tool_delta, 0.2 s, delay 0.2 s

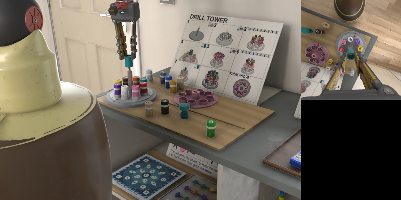R -98 367 1286, 0 100 -1, -93 0 38, 26. Base. Camera 550, -2 40 92, 100 5 0

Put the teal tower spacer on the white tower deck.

R500500517500500500492 B500500500
